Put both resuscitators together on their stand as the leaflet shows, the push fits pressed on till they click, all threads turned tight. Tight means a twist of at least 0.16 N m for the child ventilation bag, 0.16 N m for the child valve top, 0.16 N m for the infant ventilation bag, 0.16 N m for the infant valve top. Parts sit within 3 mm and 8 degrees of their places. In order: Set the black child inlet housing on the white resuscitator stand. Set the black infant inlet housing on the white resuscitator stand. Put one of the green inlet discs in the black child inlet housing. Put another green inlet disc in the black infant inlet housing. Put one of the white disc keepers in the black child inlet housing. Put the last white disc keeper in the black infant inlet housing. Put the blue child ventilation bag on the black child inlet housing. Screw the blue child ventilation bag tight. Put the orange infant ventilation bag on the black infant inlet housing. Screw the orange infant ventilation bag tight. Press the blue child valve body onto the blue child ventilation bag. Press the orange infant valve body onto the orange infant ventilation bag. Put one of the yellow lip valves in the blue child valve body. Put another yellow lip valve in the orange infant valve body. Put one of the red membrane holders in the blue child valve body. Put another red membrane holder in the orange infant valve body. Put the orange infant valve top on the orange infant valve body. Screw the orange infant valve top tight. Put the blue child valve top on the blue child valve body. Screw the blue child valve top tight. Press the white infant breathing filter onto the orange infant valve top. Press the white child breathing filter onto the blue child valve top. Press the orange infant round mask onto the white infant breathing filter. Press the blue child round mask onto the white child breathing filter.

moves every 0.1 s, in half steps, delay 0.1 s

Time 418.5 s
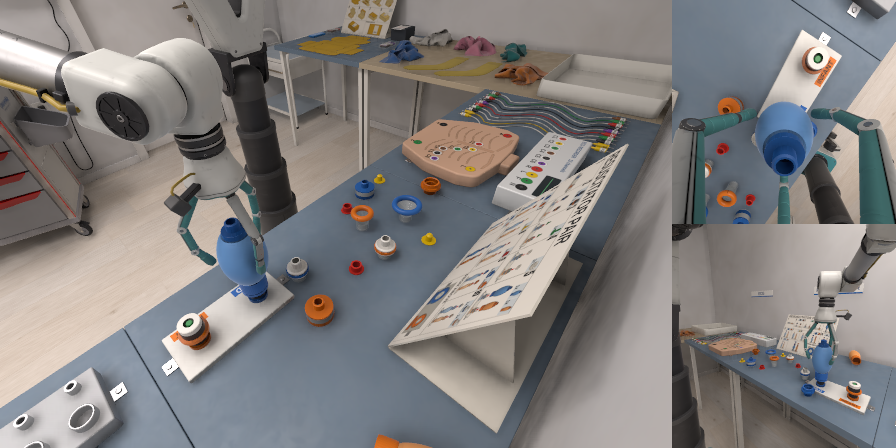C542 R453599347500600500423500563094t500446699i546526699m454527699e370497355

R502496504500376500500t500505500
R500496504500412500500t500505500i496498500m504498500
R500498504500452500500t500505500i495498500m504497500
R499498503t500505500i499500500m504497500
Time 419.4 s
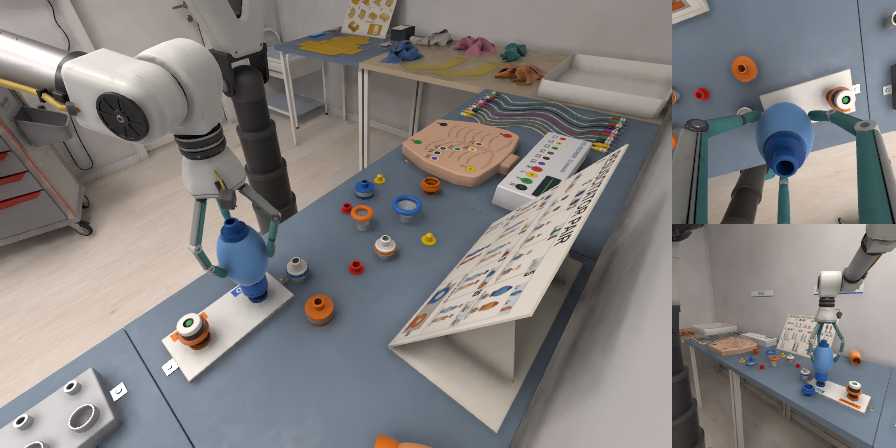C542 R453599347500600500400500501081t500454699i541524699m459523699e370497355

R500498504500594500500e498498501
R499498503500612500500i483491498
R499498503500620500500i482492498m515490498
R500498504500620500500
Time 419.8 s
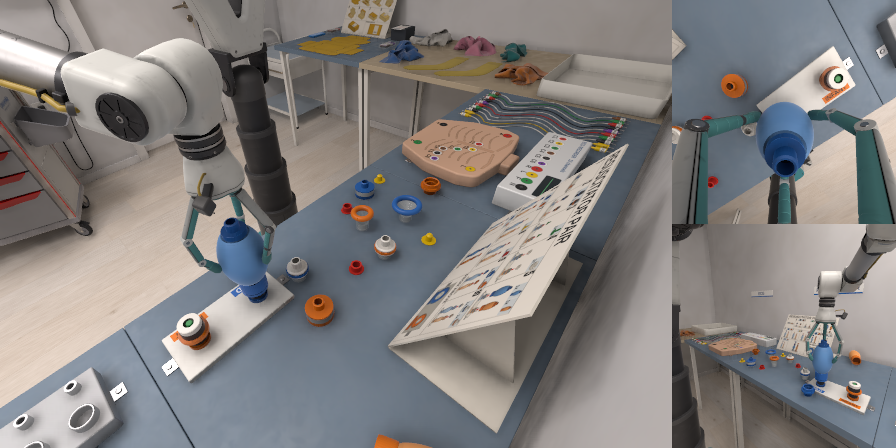C542 R453599347500600500410500543080t500455699i541523699m460524699e370497355

R500498504498622501500
R500498504498622501500
R500498504500622500500e500498500
R500498504500622500500
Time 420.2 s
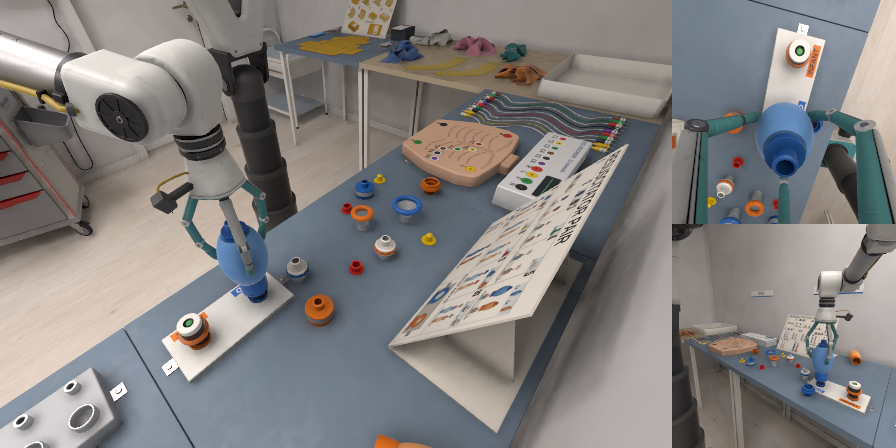C542 R453599347500600500460500591079t500454699i540523699m460523699e370497355

R500498504500604500500
R500498504500574500500
R502498504500546500500
R502498504500530500500
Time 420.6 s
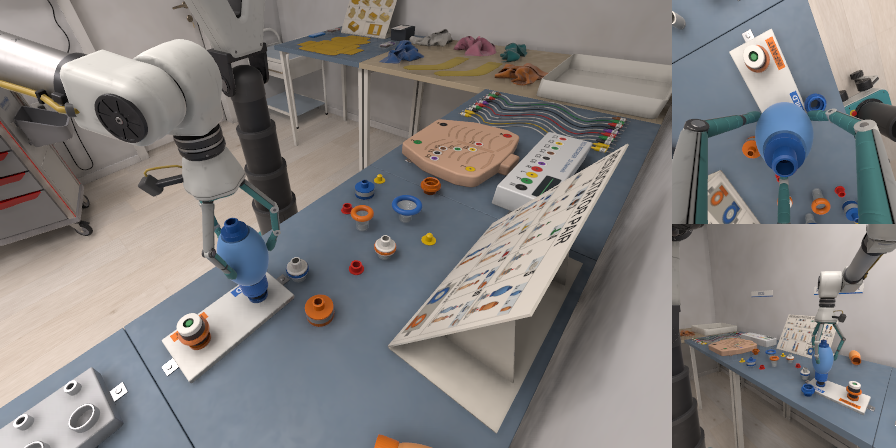C542 R453599347500600500520500598079t500454699i540523699m460523699e370497355

R502498504500524500500
R502498504498524501500
R502498504498524501500
R502498504500524500500
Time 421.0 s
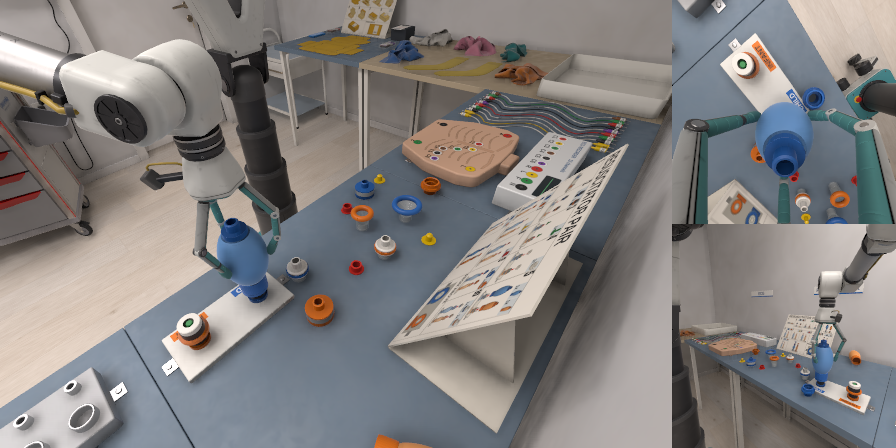C542 R453599346500600500536500593079t500454699i540523699m460523699e370497355

R500498504500524500500
R500498504500524500500
R500498504500524500500
R502498504500524500500i482494498m515489498
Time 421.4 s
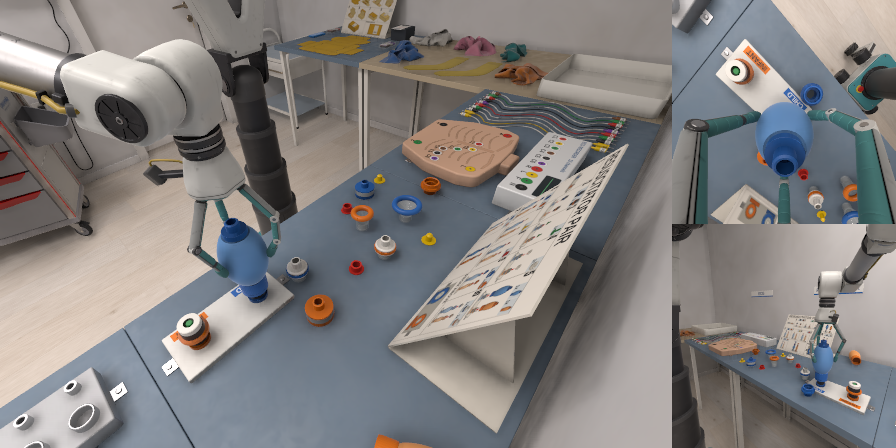C542 R453599347500600500549500587079t500454699i541523699m460523699e370497355

R502498504500522500500
R502498504500516500500
R500498504500512500500
R500498504500510500500
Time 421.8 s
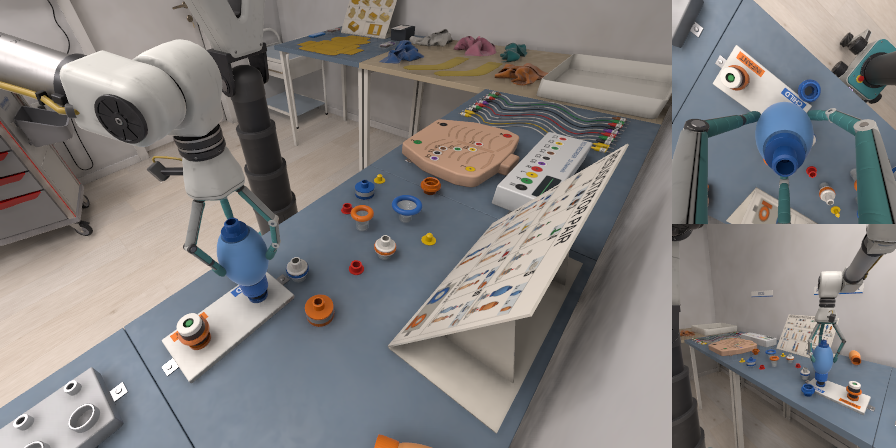C542 R453599346500600500559500581079t500454699i541523699m460523699e370498355

R500498504498510501500
R502498504498510501500
R502498504500508500500
R502498504500508500500
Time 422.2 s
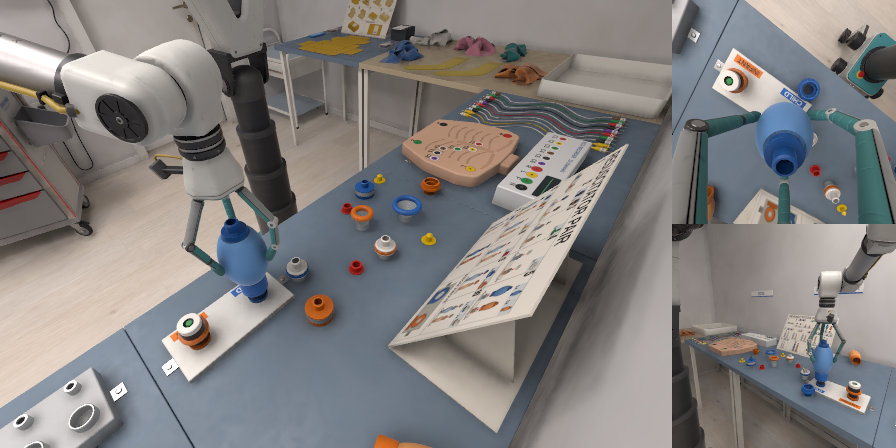C542 R453599346500600500563500578079t500454699i541523699m460523699e370498355

R499498503500500500500i481495498m514488498
hold
hold
hold
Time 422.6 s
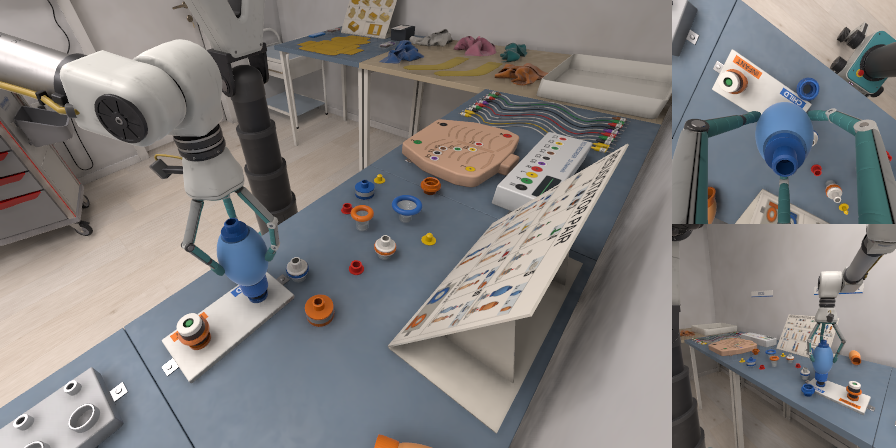C542 R453599346500600500564500577080t500454699i540523699m460523699e370498355

hold
Rt500512499i483494498m514489498
Rt500506499i492497499m507495499
Rt500499500i500500501m500500501
Ri501501500m499500500
R502494504t500499500i501501500m499501500
R502476504t500498500i501501500m498501500
R502452504t500497500i502502500m497501500
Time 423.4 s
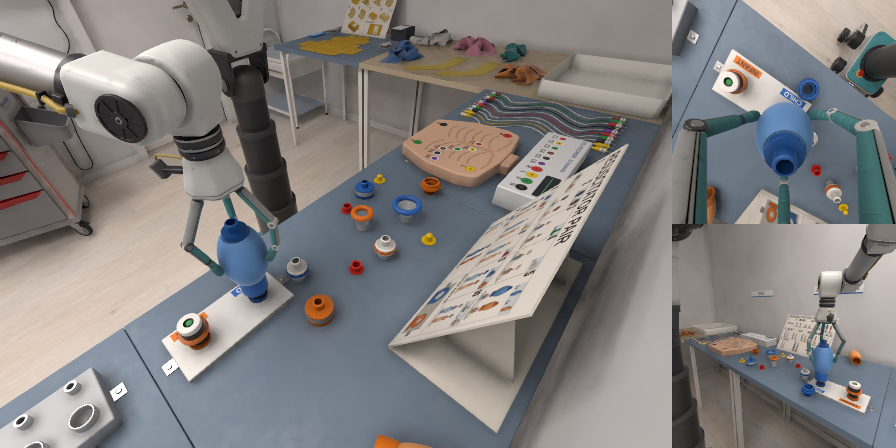C542 R453599346500600500564500577084t500452699i542524700m458524700e370498355

R499422503t500492500i506503500m494503500
R499400503i505503500
R504394494t500496501
R510402484
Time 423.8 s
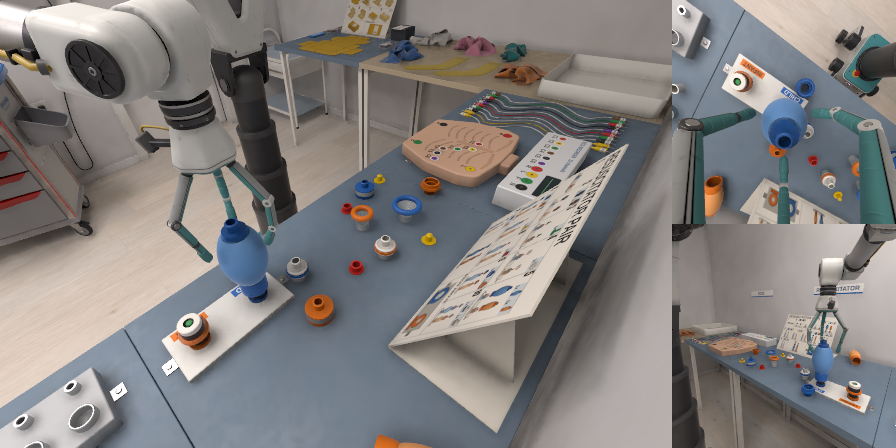C542 R453586346500600500564500577097t500445699i547527700m453527700e367495356

R521424460
R532446439
R541472417e548490480
R549492400
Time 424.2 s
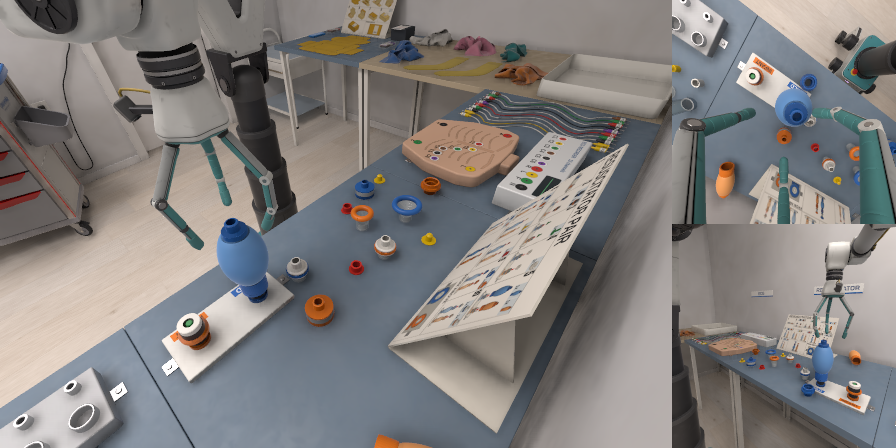C542 R457574339500600500564500577097t500444700i548528700m452527700e369493355

R554510392
R554522392
R552534393
R550542398
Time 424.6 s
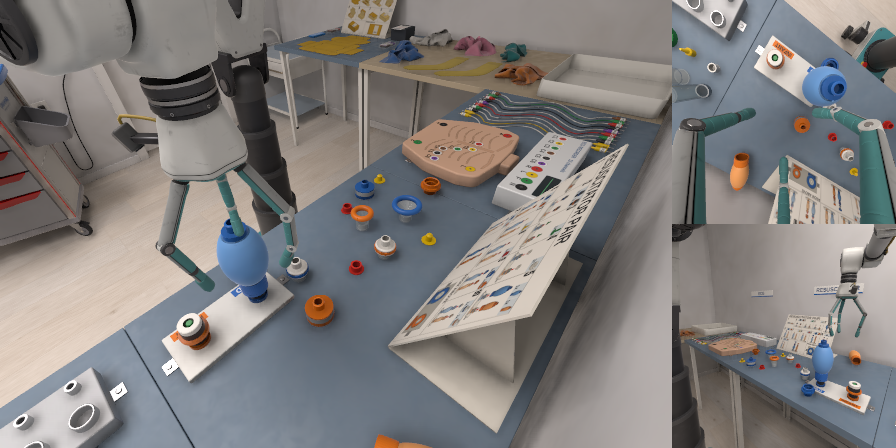C542 R466576320499600501564500577097t500444700i548528700m452527700e382493352

R542554410
R536560426
R522560452
R512550474
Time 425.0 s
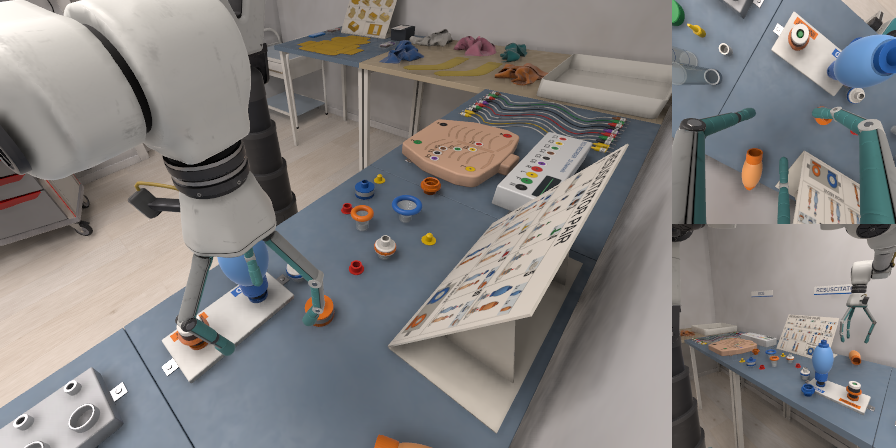C542 R474585305499600501564500577097t500444700i548528700m452527700e396497349

R505532491
hold
hold
hold
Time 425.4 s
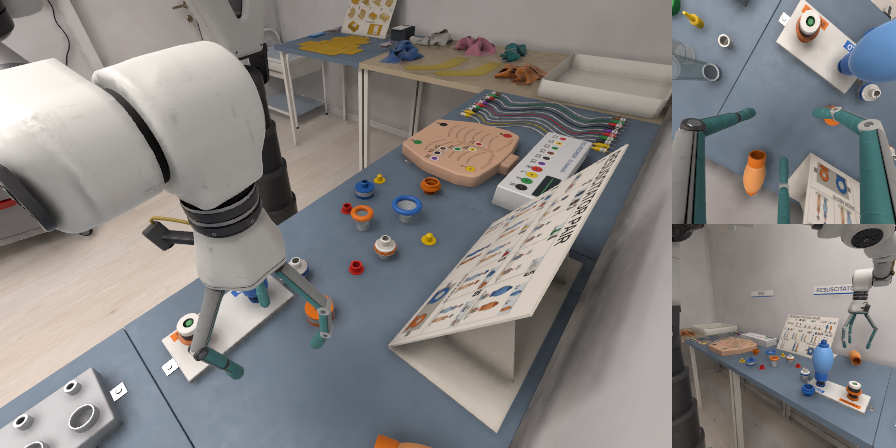C542 R475591302500600500564500577097t500444700i548528700m452527700e401500349

hold
B500499501
B503492509
B508480522
B514466536
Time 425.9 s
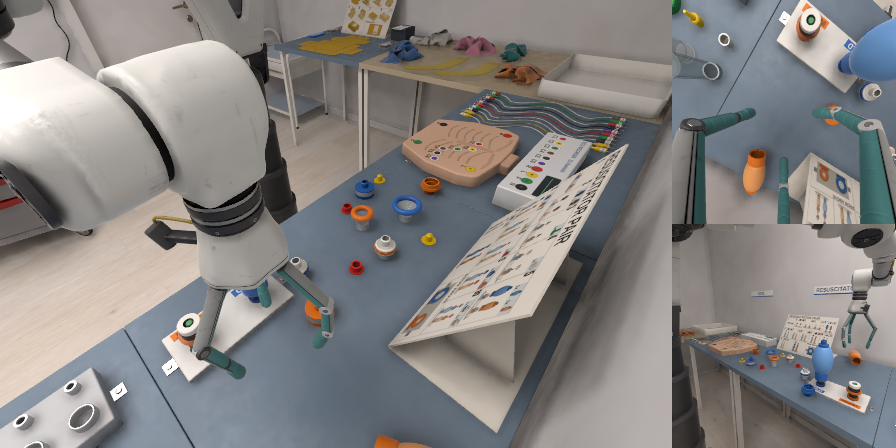C542 R476591302500600500563500578098t500444700i548528700m452527700e402500348

B518456546
B520452551
B519455549
B516464541
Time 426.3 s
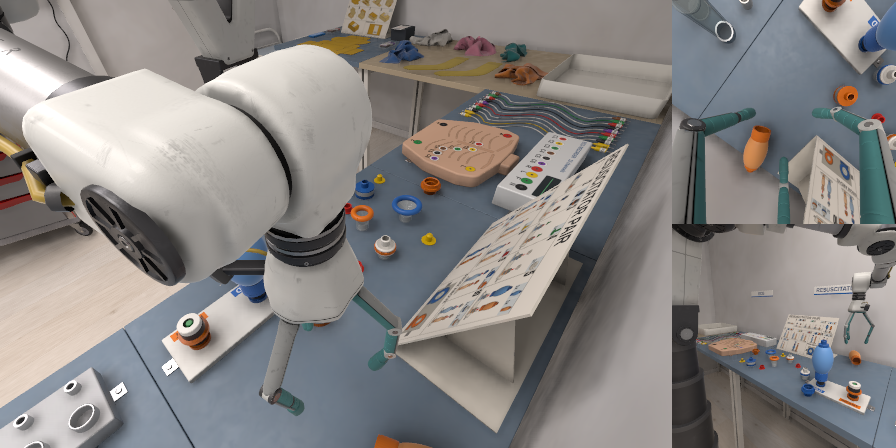C542 R495591291500600500552500585098t500444700i548528700m452527700e414500327

B511476528
B506491513
hold
hold
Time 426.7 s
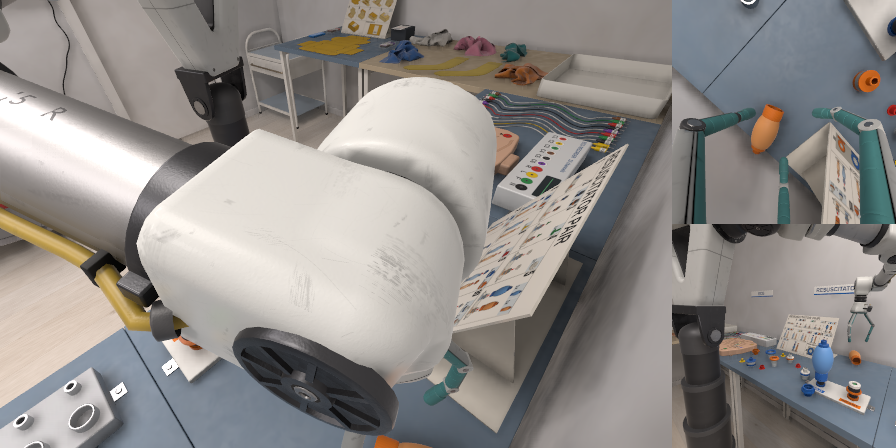C542 R507593283500600501545500590098t500444700i548528700m452527700e425500314

hold
hold
hold
hold
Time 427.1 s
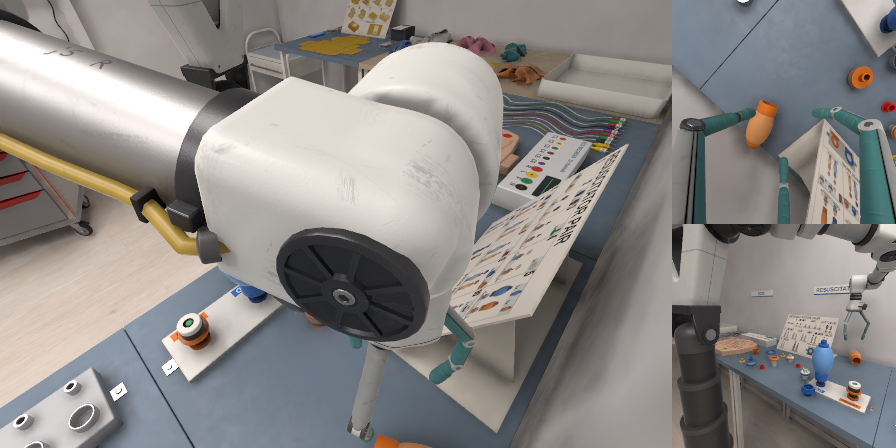C542 R509591287499600499544501590098t500445700i548528700m452527700e426500315

hold
hold
hold
hold
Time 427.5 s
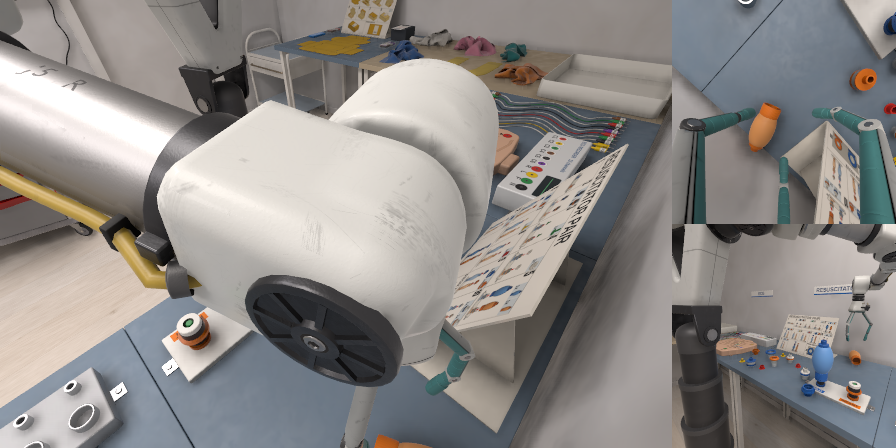C542 R508591285500600500545500589098t500444700i548528700m452527700e425500314

R499500504
R498512502e500532502
R498530502e500558502
R496550503e498578502
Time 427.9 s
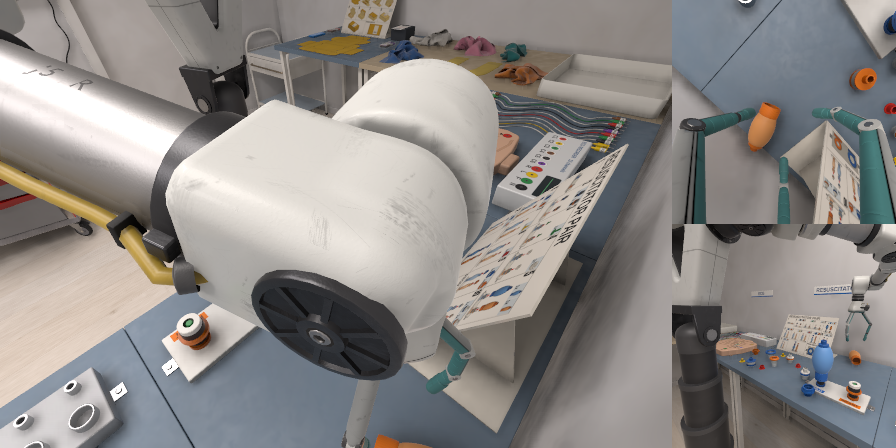C542 R508592285500600500545500589098t500444700i548528700m452527700e425501315

R498562502e500584502
R498560502e500584502
R499556504e500582502
R499546504e500576502
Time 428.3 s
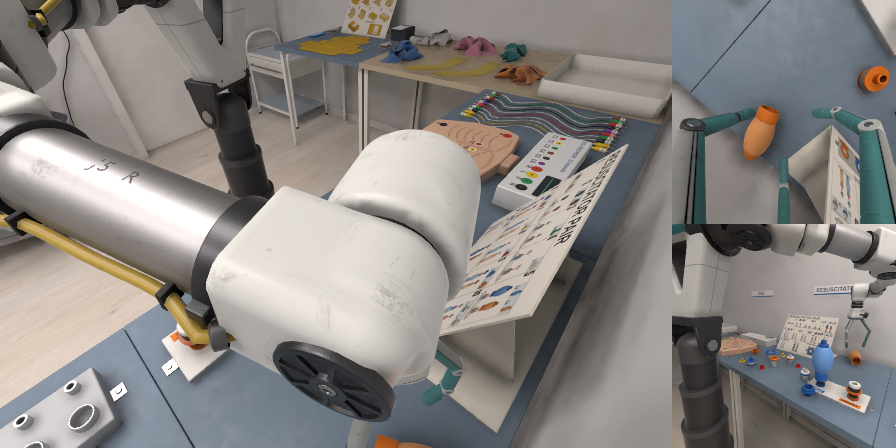C542 R508602285500600500545500589098t500444700i548528700m452527700e425514315

R498532502e498564500
R498514502e500544500
hold
hold
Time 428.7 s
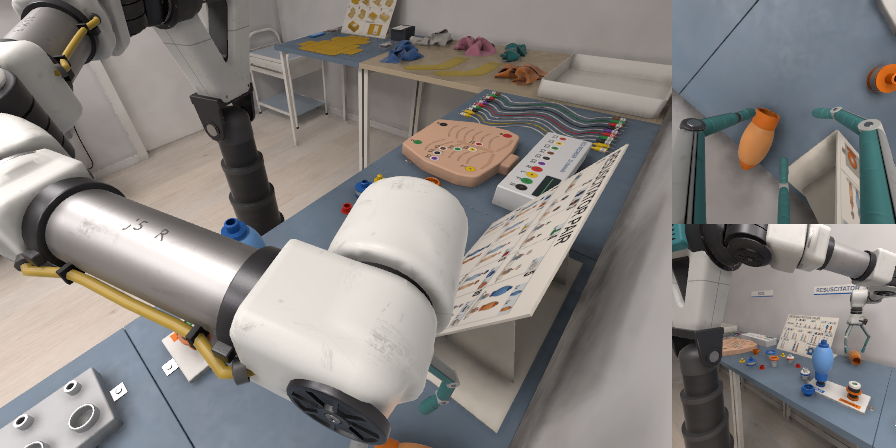C542 R508609285500600500545500589098t500445700i548528700m452527700e424525315

hold
hold
R518504488500496500500t500498500i503501500m498502500
R537508472500492500500t500496500i504502500m496503500
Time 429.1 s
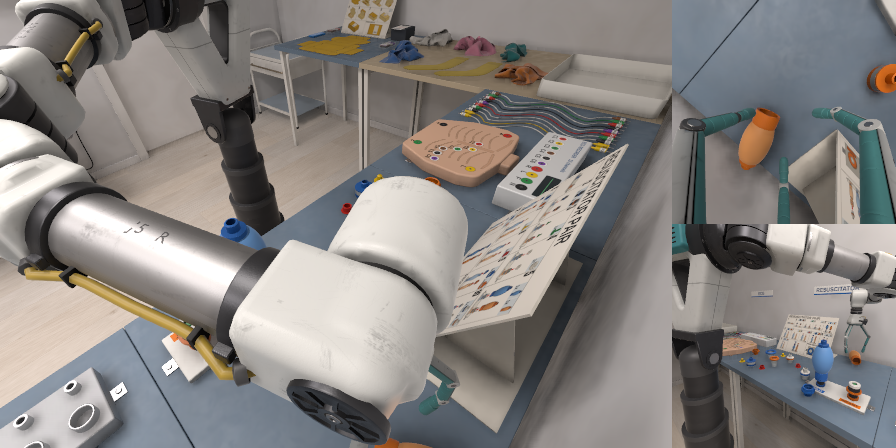C542 R508608285500600500545500589098t500445700i548528700m452527700e424526315

R553512460500490500500m497502500
R556514456500488500500m498501500
R556512456498488498500
R553510458498490498500
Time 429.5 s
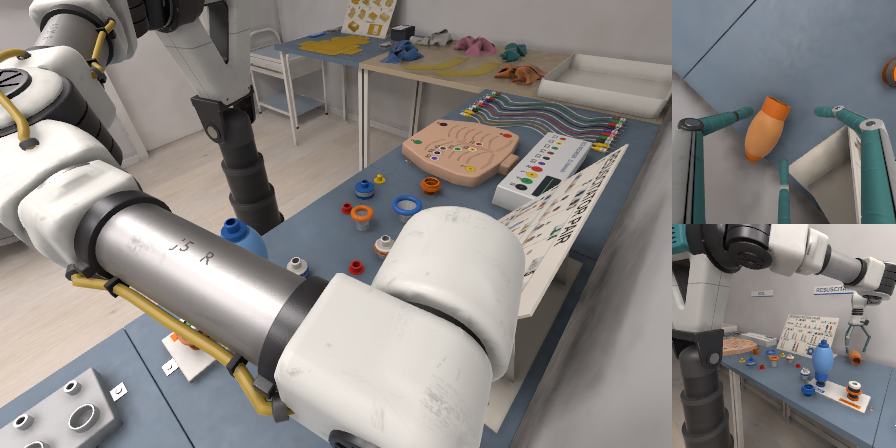C542 R515611279499600501540499592105t500441700i551529700m449530700e435527318

R535506472498492498500
R518502488
R504498497
hold
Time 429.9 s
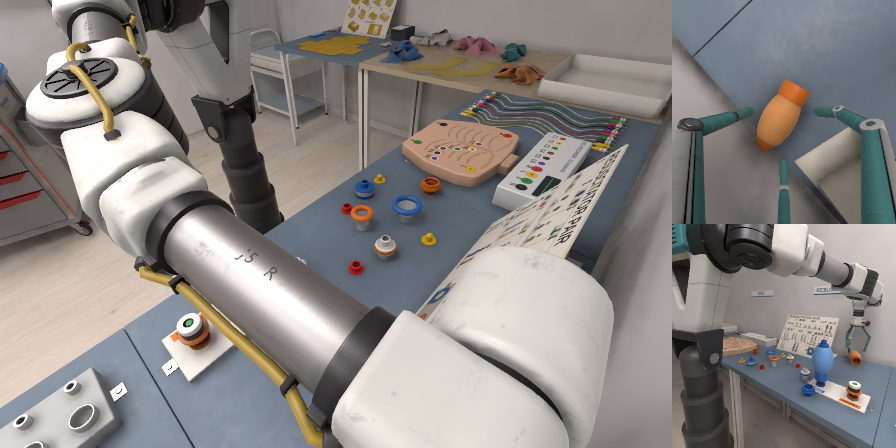C542 R523613273500600501535499594106t500441700i551529700m449530700e448527323

hold
hold
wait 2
R495496505
hold
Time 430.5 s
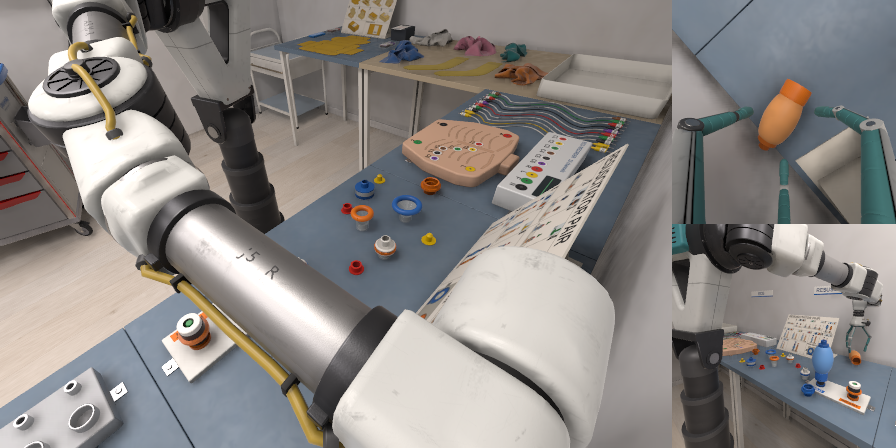C542 R523613273500600500535500594106t500441700i551529700m449530700e448527323

R495496503
hold
hold
hold
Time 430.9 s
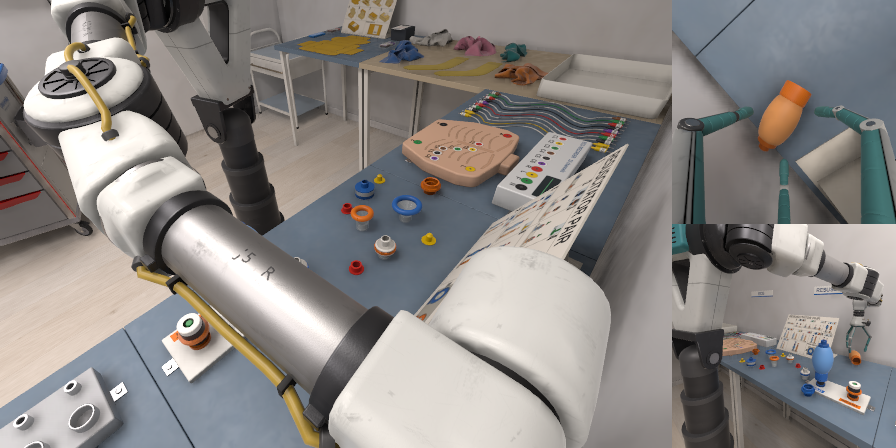C542 R522613273500600500535500594106t500441700i551529700m449530700e448527322

R499500506500500498500
R499506506497500496500t500502500i498499500m502499500
R497520507t500504500i496498500m504498500
R497534505499500496500t500504500
R497542505500500498500t500500499i499500500m500499500
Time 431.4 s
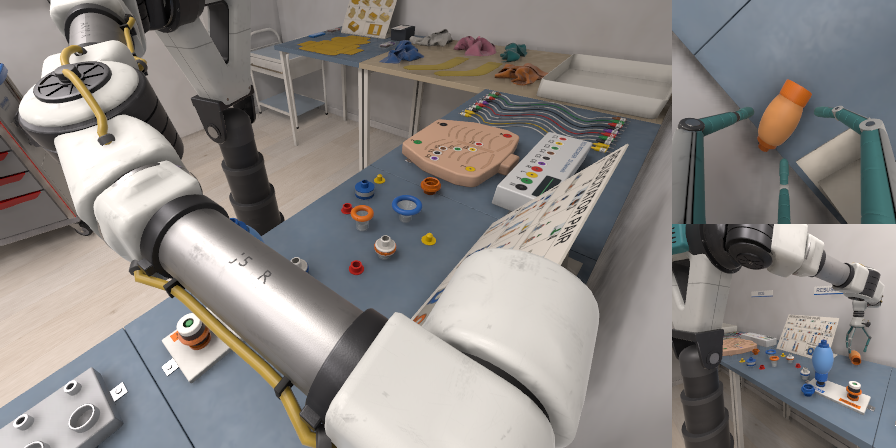C542 R522614273501600499535500594102t500443700i550529700m450529700e446528322

R499542504t500505500i494497500m506496500
R499536504t500502500i498499500m502499500
R497530505t500505500i496497500m504498500
R497518505t500505500i496497500m504498500
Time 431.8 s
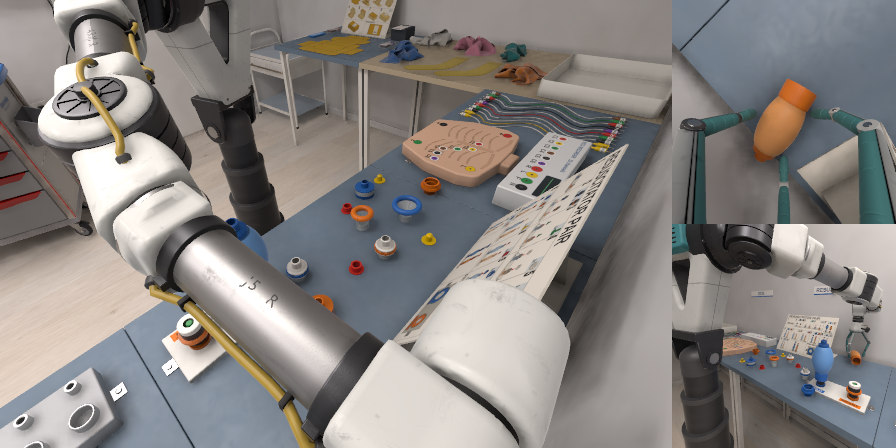C542 R522622273502600499535500594091t500447700i545526700m455526700e447531323

hold
Rt500505500i496498500m504498500
Rt500505500i496498500m504498500
Rt500505500i496498500m504497500
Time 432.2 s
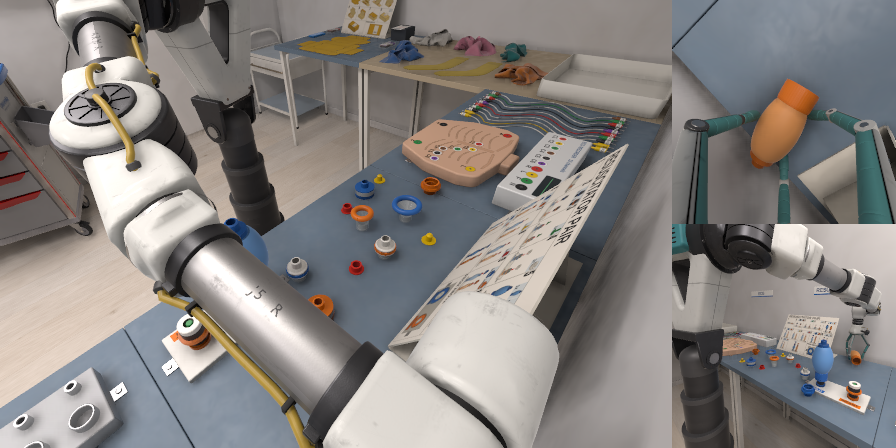C542 R522624273502600499535500594082t500452700i541523700m459524700e448533324

Rt500499500i496497500m504497500
Rt500499500i496497500m500499500
Ri496497500
Rt500506499i495497499m506497499
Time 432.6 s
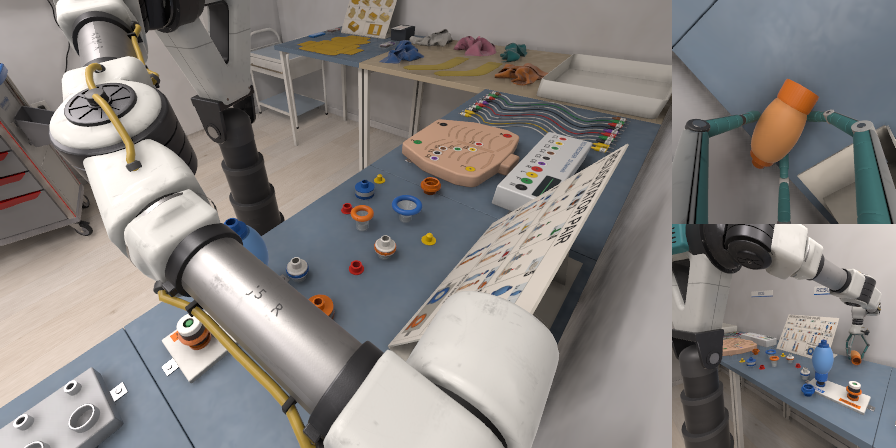C542 R522624273502600499535500594077t500453700i537522700m461522700e448533324

Rt500513498i488493497m515492497
Rt500519497i480488495m523487495
R499492504i480487495m521486495
R494472509m519486496
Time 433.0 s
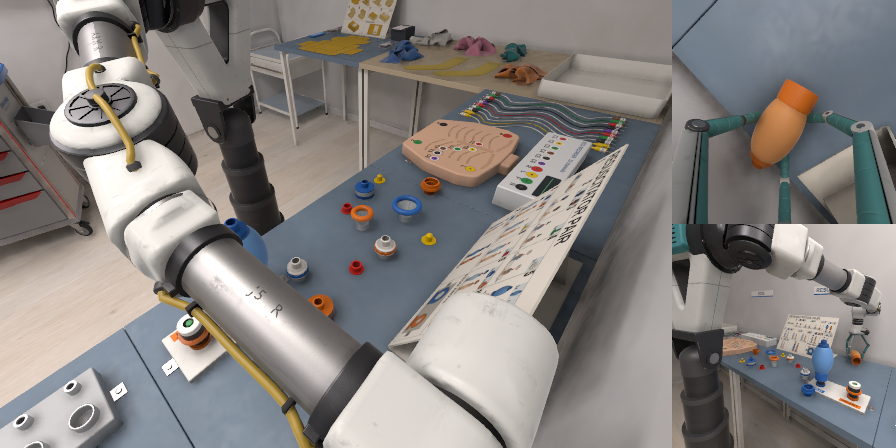C542 R522625273502600499535500594072t500455699i535521699m464523699e448533324

R487446515t500518497i483487496m517485496
R467420529
R448406545m517485496
R433408561
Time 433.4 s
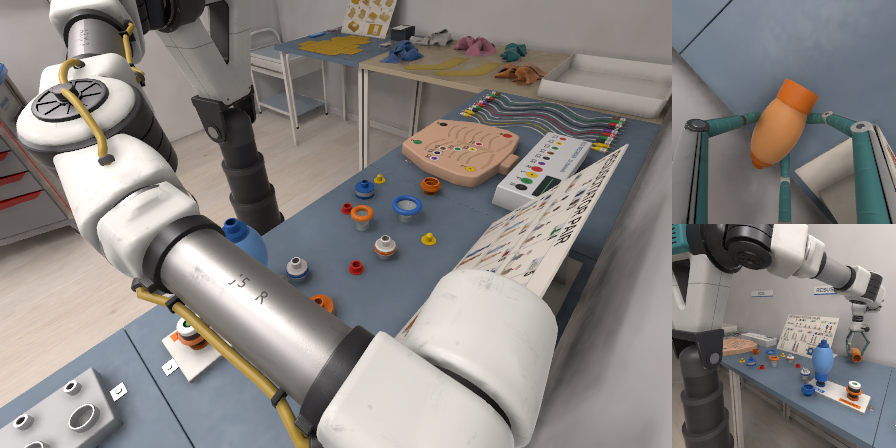C542 R521618275502600499535500594071t500455699i534521699m465522699e442530321

R426420566i484486496m516484496
R435438562
R449456549
R470474533
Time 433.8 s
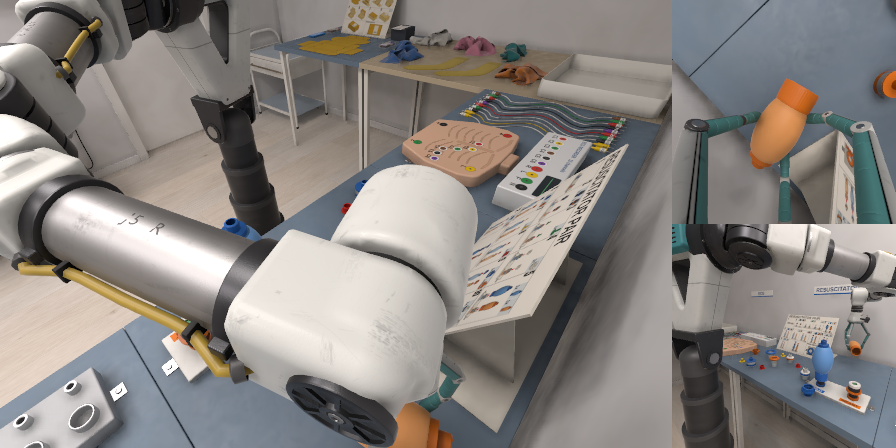C542 R509605284503600498535501594071t500455699i533521699m465522699e422524314

R485486517
Ri485485496m516483496
hold
hold
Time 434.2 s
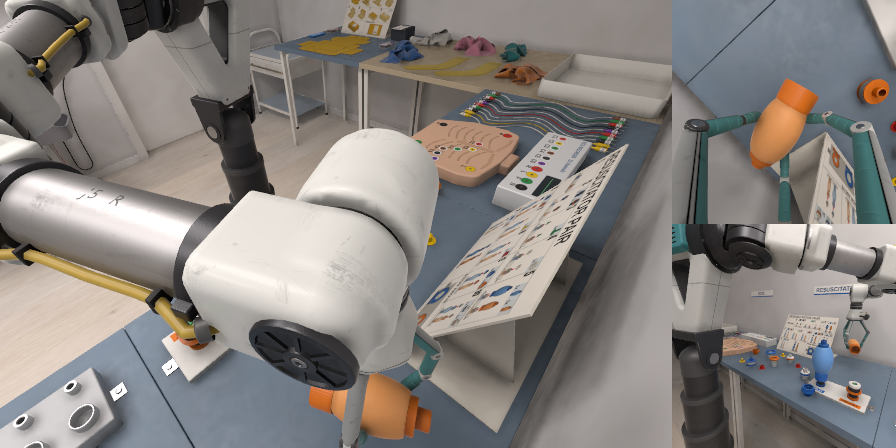C542 R505602288502600499535500594071t500454699i533520699m464521699e418523313

hold
hold
R500496502
R502496502t500518498i486485497
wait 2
Ri487486496m515484496
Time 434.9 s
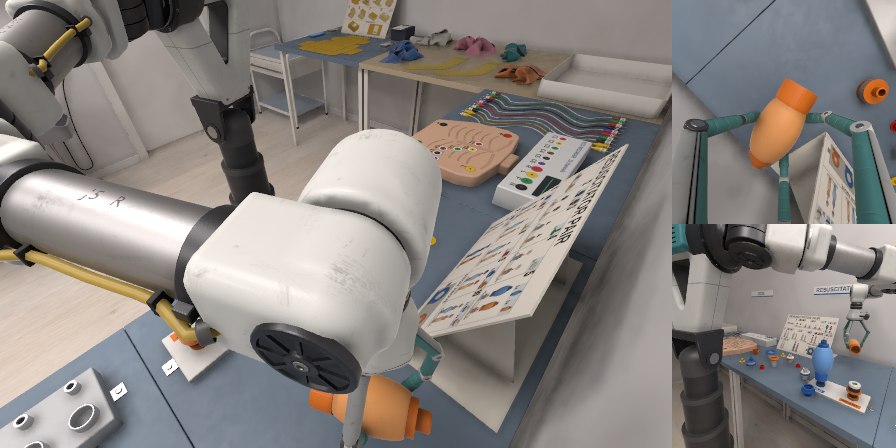C542 R506602288502600499535500594071t500453699i534519699m465520699e418523313

R498496502
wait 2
R498486502e500498502
R498470502i488486497m514484497e501488504
R499450504e501476506
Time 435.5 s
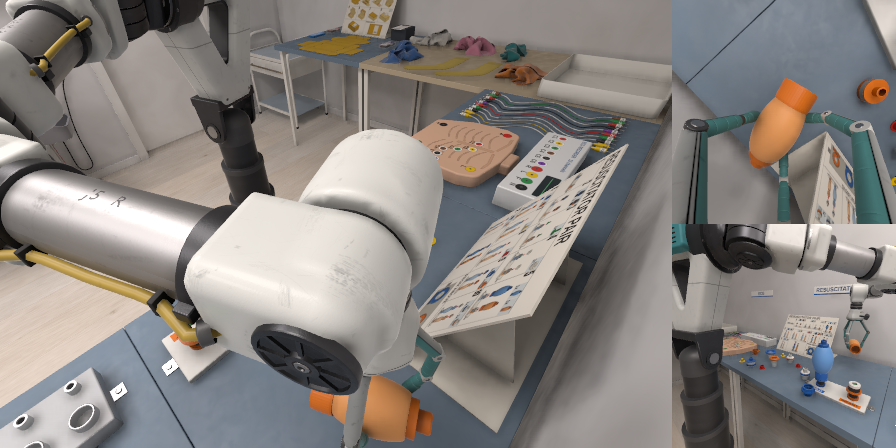C542 R506602288502600499535500594071t500453699i534519699m464520699e418523314

R499436504e503466505
R499434504e503462505
R499438504e503460505
R499446504e503462505
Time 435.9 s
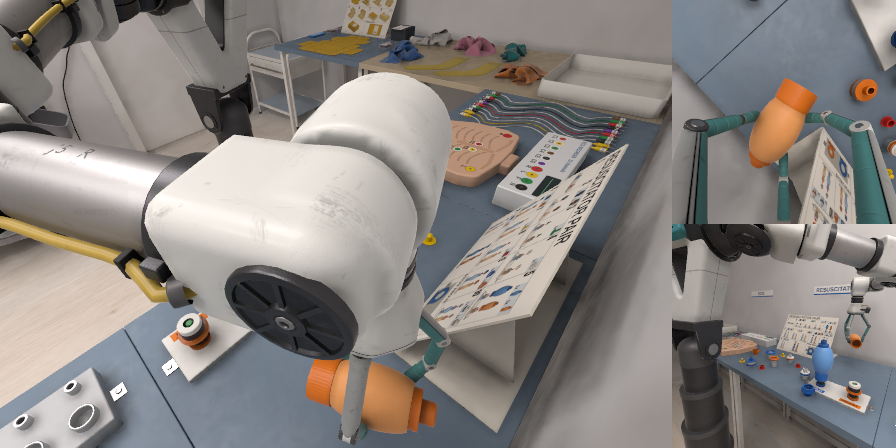C542 R506592288502600499535500594072t500453699i534519699m464520699e418518314

R498462502e503472505
Ri489486497m513484496
hold
hold
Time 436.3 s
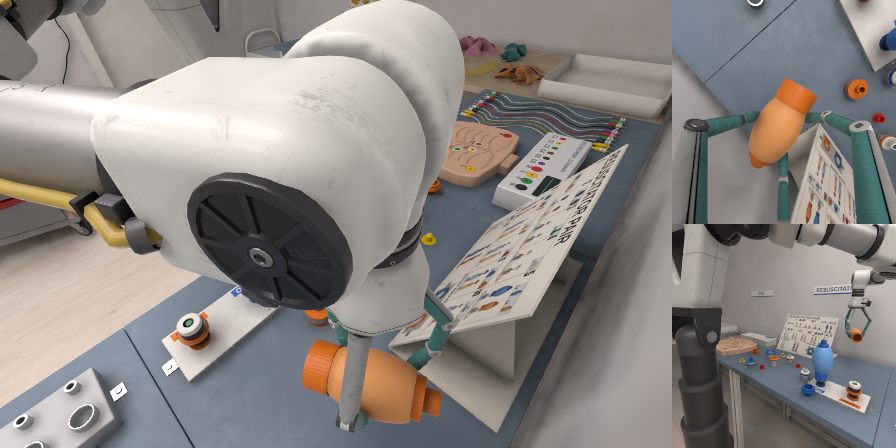C542 R506586288502600499535500594072t500453699i534519699m464519699e418512315

hold
hold
Rt500520497i490486497 B499502495
R499496504 B494511482
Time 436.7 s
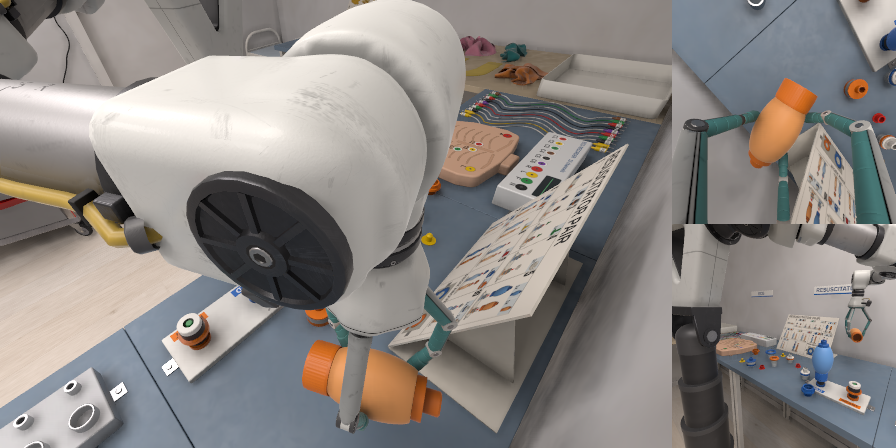C542 R506586288502600499535500594072t500453699i534519699m464519699e418512315

B489524465
B485535450
B483541442
B482541441
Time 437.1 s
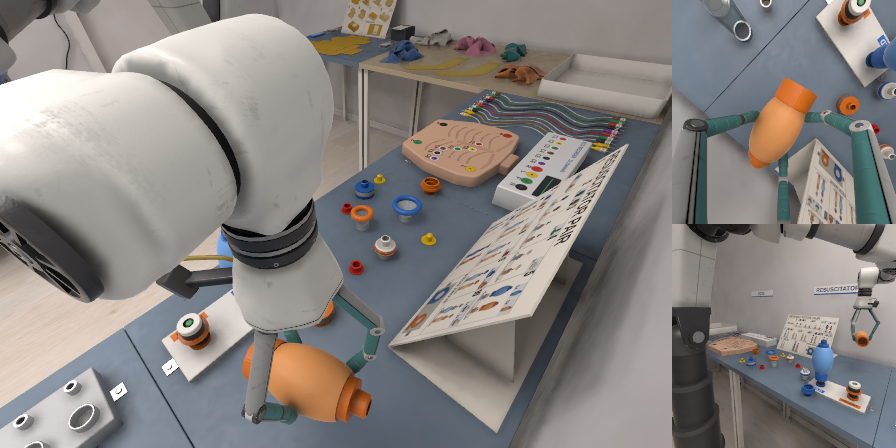C542 R485586291502600499546500589072t500452699i534518699m464519699e405512326

B484536446
Ri491486497 B487527458
B493515475
hold
